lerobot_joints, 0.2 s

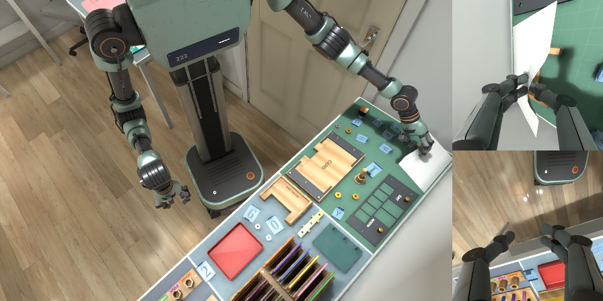R joints -5 11 114 12 -109 -85, 381 -280 108, 0 0 -100, 0 100 0, 41, tips 0 -30 145, 12 28 147, -12 28 147. L joints 20 37 45 46 -34 -15, 588 620 59, 61 19 -77, -73 -23 -64, 0, tips 0 8 145, 12 -6 146, -12 -6 146. Torso joints 817. Base. Camera 809 -175 1069, -48 13 -87, 41 91 -10
{"right_j1.pos": -5.2, "right_j2.pos": 11.3, "right_j3.pos": 114.2, "right_j4.pos": 11.8, "right_j5.pos": -108.6, "right_j6.pos": -85.1, "right_grip.pos": 32, "right_thumb_x.pos": 0.0, "right_thumb_y.pos": -29.5, "right_thumb_z.pos": 145.5, "right_index_x.pos": 11.5, "right_index_y.pos": 28.3, "right_index_z.pos": 146.6, "right_middle_x.pos": -11.5, "right_middle_y.pos": 28.3, "right_middle_z.pos": 146.6, "left_j1.pos": 19.7, "left_j2.pos": 36.7, "left_j3.pos": 45.4, "left_j4.pos": 46.1, "left_j5.pos": -33.7, "left_j6.pos": -14.9, "left_grip.pos": 0, "left_thumb_x.pos": 0.0, "left_thumb_y.pos": 7.6, "left_thumb_z.pos": 144.5, "left_index_x.pos": 11.5, "left_index_y.pos": -5.6, "left_index_z.pos": 146.3, "left_middle_x.pos": -11.5, "left_middle_y.pos": -5.6, "left_middle_z.pos": 146.3, "t1.pos": 816.8, "forward.pos": 0.0, "left.pos": 0.0, "turn_left.pos": 0.0}

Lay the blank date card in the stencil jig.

{"right_j1.pos": -5.2, "right_j2.pos": 11.3, "right_j3.pos": 114.2, "right_j4.pos": 11.8, "right_j5.pos": -108.6, "right_j6.pos": -85.1, "right_grip.pos": 33, "right_thumb_x.pos": 0.0, "right_thumb_y.pos": -29.5, "right_thumb_z.pos": 145.5, "right_index_x.pos": 11.5, "right_index_y.pos": 28.5, "right_index_z.pos": 147.0, "right_middle_x.pos": -11.5, "right_middle_y.pos": 28.5, "right_middle_z.pos": 147.0, "left_j1.pos": 19.5, "left_j2.pos": 36.9, "left_j3.pos": 45.9, "left_j4.pos": 45.9, "left_j5.pos": -34.1, "left_j6.pos": -14.5, "left_grip.pos": 0, "left_thumb_x.pos": 0.0, "left_thumb_y.pos": 0.8, "left_thumb_z.pos": 141.2, "left_index_x.pos": 11.5, "left_index_y.pos": -0.3, "left_index_z.pos": 143.6, "left_middle_x.pos": -11.5, "left_middle_y.pos": -0.4, "left_middle_z.pos": 143.6, "t1.pos": 816.8, "forward.pos": 0.0, "left.pos": 0.1, "turn_left.pos": 0.0}
